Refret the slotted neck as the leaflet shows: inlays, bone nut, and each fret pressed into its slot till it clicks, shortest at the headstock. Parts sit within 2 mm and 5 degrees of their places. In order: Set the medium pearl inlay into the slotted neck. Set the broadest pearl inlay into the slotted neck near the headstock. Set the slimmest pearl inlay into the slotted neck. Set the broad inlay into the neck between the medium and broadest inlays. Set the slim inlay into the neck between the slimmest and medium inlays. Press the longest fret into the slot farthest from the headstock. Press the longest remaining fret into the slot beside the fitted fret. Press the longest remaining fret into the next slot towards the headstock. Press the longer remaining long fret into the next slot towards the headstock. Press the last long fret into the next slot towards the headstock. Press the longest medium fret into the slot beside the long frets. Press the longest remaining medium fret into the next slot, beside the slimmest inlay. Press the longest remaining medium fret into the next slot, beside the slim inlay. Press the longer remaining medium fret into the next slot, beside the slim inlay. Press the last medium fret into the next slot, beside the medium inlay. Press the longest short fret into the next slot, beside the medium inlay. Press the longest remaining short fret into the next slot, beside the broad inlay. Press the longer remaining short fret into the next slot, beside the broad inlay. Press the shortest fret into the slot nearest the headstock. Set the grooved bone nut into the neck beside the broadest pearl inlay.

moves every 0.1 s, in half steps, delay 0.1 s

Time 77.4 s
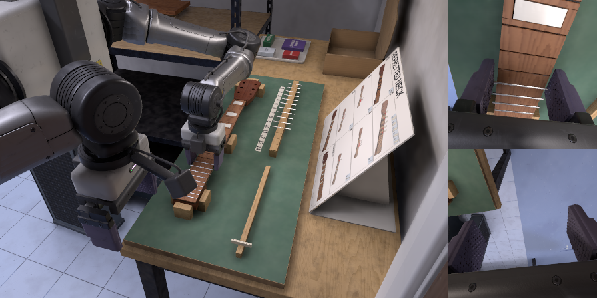C539 R464596331500600500472500404094e401558280 L485647419500600500595500470059e509605497

hold
L500504500
L500498500
L500496500
hold
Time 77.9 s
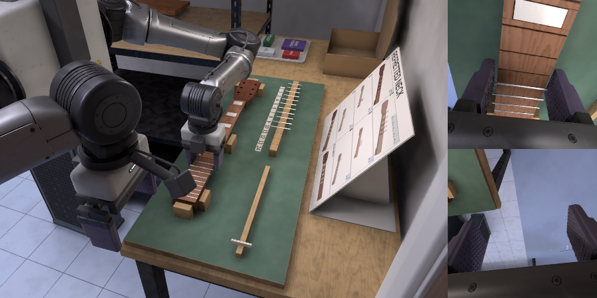C539 R464596331500600500472500404094e401558280 L485647419500600500595500470059e509605497

hold
hold
L500500500
L500502500500500500510
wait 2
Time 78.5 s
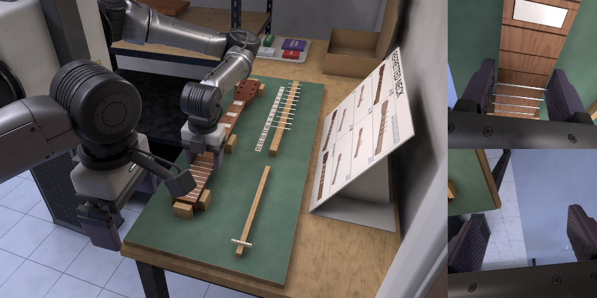C539 R464596331500600500472500404094e401558280 L485647419500600500595500470059e509605497

hold
hold
hold
L500492500
L502482504
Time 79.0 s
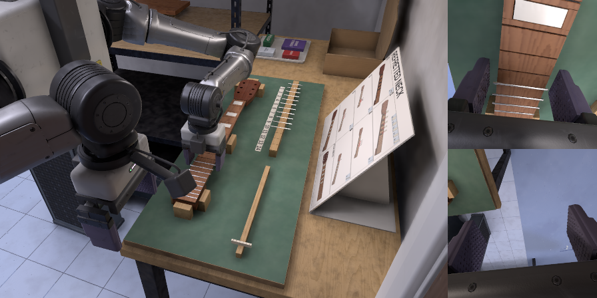C539 R464596331500600500472500404094e401558280 L485647419500600500595500470069e509604497

L524472522
L550472541
L572482559
L583492568
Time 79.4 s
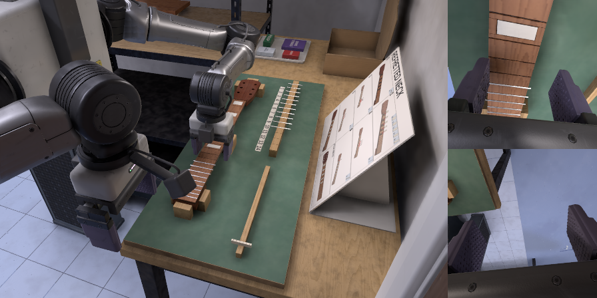C539 R464596331500600500472500404094e401558280 L494642426500600500595500470069e508600506

L587500573e479472585
L587500573
L589500574
L589500574
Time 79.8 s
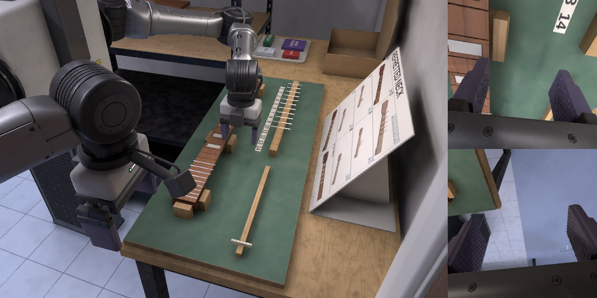C539 R464596331500600500472500404094e401558280 L512642442500600500595500470069e503595523

L586500574
L587500573
L585508572
L581518567
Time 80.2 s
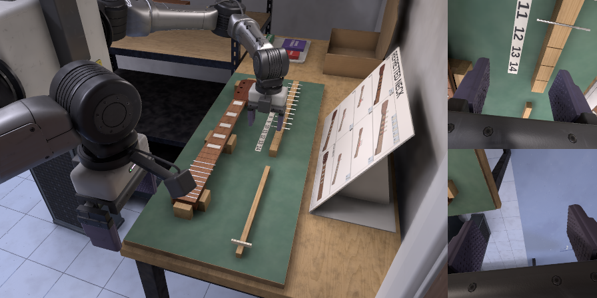C539 R464596331500600500472500404094e401558280 L530642457500600500595500470069e499592532

L556532547
L530540525
L509530508
hold
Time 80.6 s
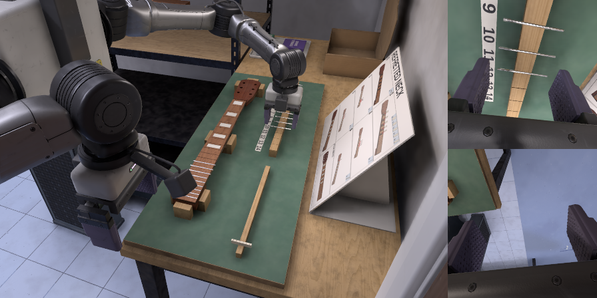C539 R464596331500600500472500404094e401558280 L538649464499600500595501470069e497594534

hold
L500500500
L500502500
L500510500
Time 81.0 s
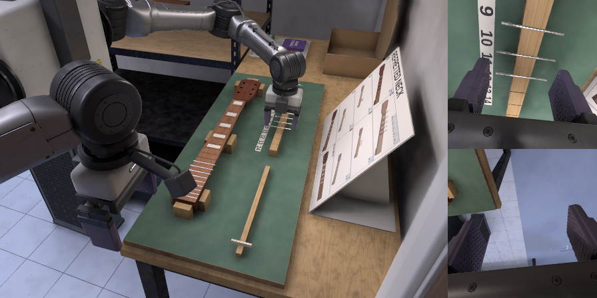C539 R464596331500600500472500404094e401558280 L539649464500600500595500470069e497594534

L500516500
L500514500
L501510498
hold
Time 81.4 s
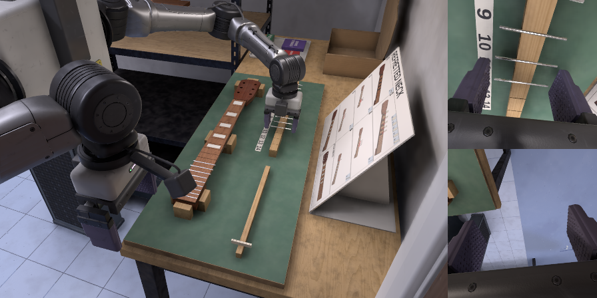C539 R464596331500600500472500404094e401558280 L539652464500600500595500470069e497595533

hold
L500500500500500500479
hold
hold
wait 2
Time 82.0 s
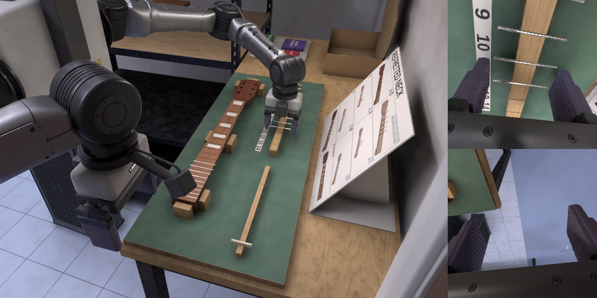C539 R464596331500600500472500404094e401558280 L539652464500600500595500470061e497596533

hold
hold
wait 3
L497478498
L490456494e502478504
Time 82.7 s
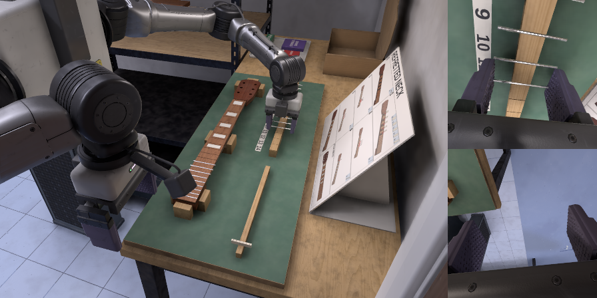C539 R464596331500600500472500404094e401558280 L539652464500600500595500470059e497595533

L468448476e505478499
L446456458e510484492
L427476443e513496482
L421490437
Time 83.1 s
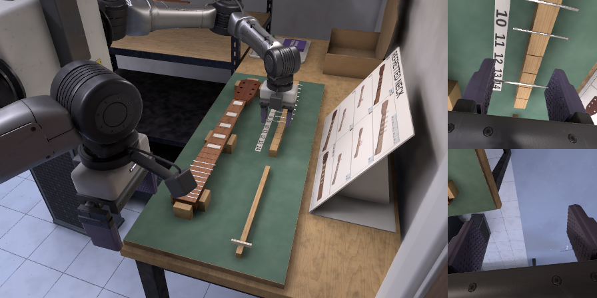C539 R464596331500600500472500404094e401558280 L531642458500600500595500470059e499592532

L418498435
L419500437
L419502437
L419502437
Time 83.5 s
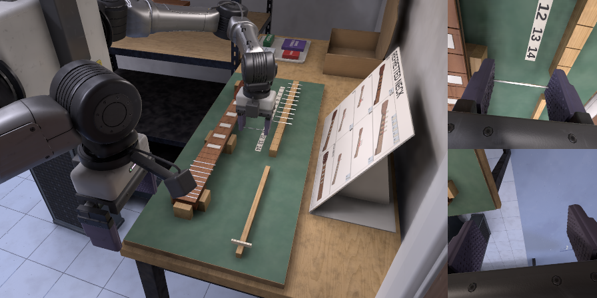C539 R464596331500600500472500404094e401558280 L514641444500600500595500470059e503595524

L418500435
L420500436
L420502439
L424506443
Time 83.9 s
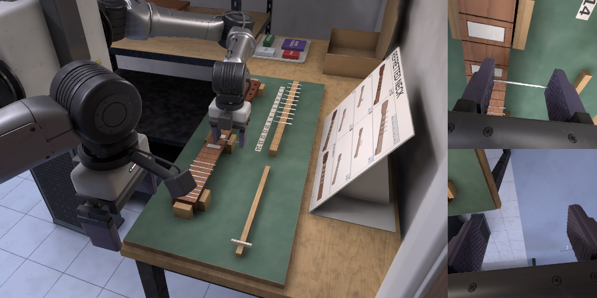C539 R464596331500600500472500404094e401558280 L496642431500600500595500470059e507599510

L444516457e510516443
L467524473
L487516490
hold
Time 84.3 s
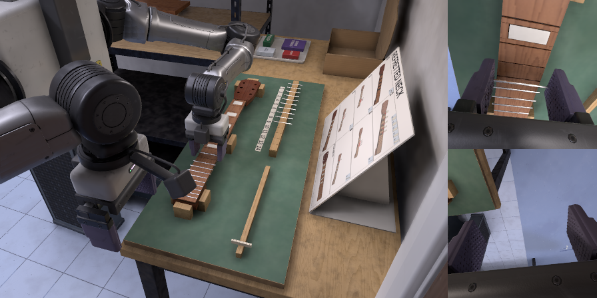C539 R464596331500600500472500404094e401558280 L486645423500600500595500470059e509602501

L502500501
hold
hold
L500504500
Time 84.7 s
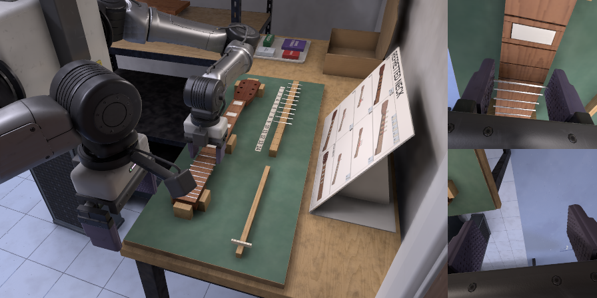C539 R464596331500600500472500404094e401558280 L486645423500600500595500470059e509602502

L501508498
L501510498
L500510500
L500510500
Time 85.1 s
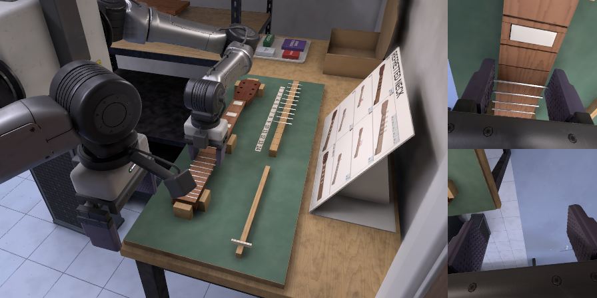C539 R464596331500600500472500404094e401558280 L486647423500600500595500470059e508603501

L500514500
L500516500
L502516501
hold
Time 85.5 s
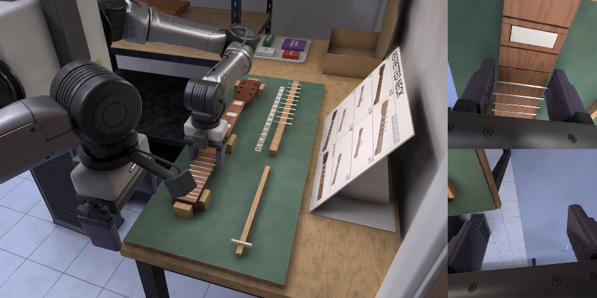C539 R464596331500600500472500404094e401558280 L486647423500600500595500469059e508604502

hold
L502512501
hold
L502510501
L502504501
L502498501
L502496501
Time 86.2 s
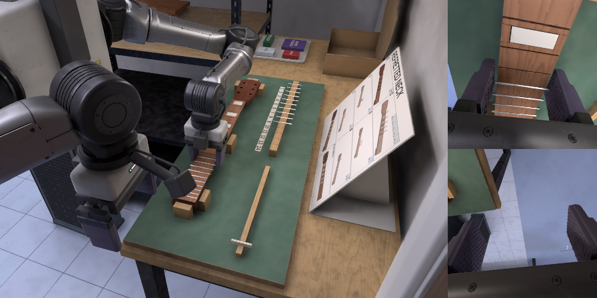C539 R464596331500600500472500404094e401558280 L486648423500600500595500470059e508604502

hold
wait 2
L500500500
L500502500500500500510
L500502500
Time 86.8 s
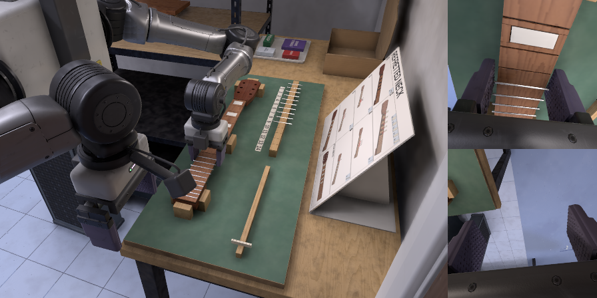C539 R464596331500600500472500404094e401558280 L486648423500600500595500470059e508604502

hold
hold
hold
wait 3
L500490500
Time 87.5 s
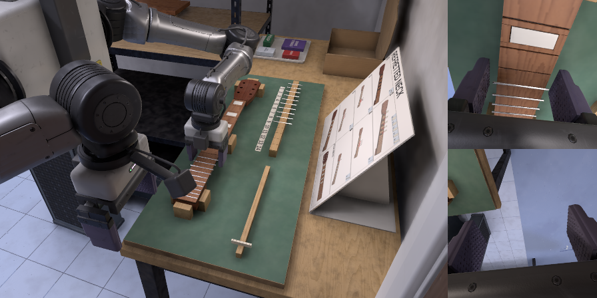C539 R464596331500600500472500404094e401558280 L486648423500600500595500470069e508604502

L503480502
L522472518
L541472536
L561480555
